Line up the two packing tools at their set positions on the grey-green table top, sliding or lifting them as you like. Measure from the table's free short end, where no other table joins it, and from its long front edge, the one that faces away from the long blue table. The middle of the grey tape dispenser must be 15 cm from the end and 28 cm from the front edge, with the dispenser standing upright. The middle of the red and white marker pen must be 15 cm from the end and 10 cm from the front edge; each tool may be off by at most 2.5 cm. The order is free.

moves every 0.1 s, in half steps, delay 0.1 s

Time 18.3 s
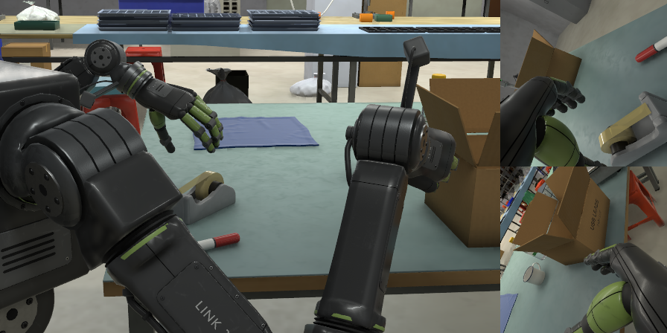C517 R550556471476523595595528517096t515488623i521606624m504606625r487607622l472604602e512600382 L469579555539589523419521555086t515504624i521403625m504403625r487402621l473405607e371582549

L426474512
L440486508
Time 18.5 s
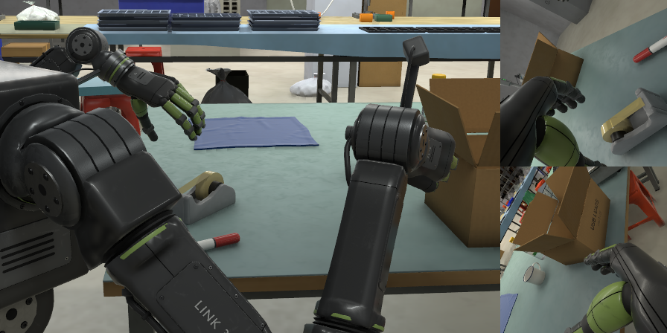C517 R550556471476523595595528517096t515488623i521606624m504606625r487607622l472604602e512600382 L463576556539589523419521555086t515504624i521403625m504403625r487402621l473405607e368581550

L457490507
L478496504
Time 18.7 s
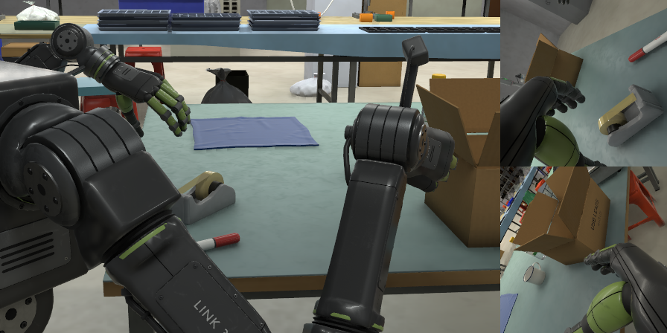C517 R549556471476523595595528517096t515488623i521606624m504606625r487607622l472604602e512600382 L456575557539589523420521555086t515504624i521403625m504403625r487402621l473405607e360580549

hold
L498498499
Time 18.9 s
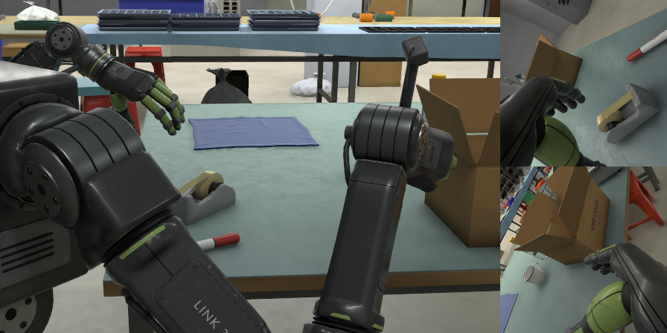C517 R549556471476523595595528517096t515488623i521606624m504606625r487607622l472604602e512600382 L455575557539589523420521555086t515504624i521403625m504403625r487402621l473405607e360579549

hold
hold
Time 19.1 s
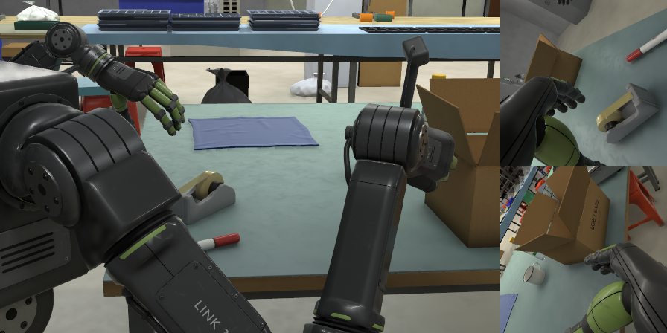C517 R550556471476523595595528517096t515488623i521606624m504606625r487607622l472604602e512600382 L455575557539589523419521555086t515504624i521403625m504403625r487402621l473405607e360579549

hold
hold
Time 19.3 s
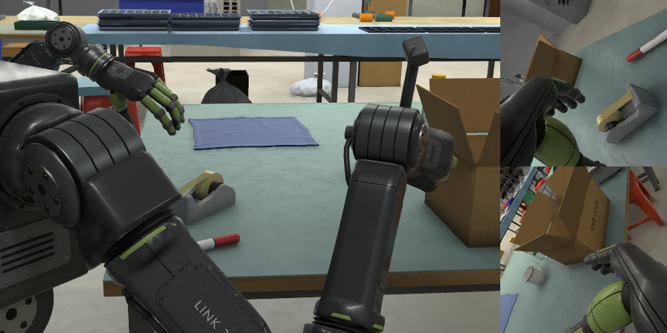C517 R550556471476523595595528517096t515488623i521606624m504606625r487607622l472604602e512600382 L455575557539589523419521555086t515504624i521403625m504403625r487402621l473405607e360579549

hold
hold
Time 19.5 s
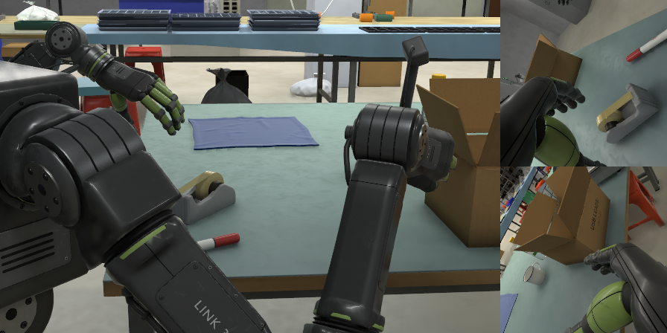C517 R550556471476523595595528517096t515488623i521606624m504606625r487607622l472604602e512600382 L455575557539589523419521555086t515504624i521403625m504403625r487402621l473405607e360579549

done
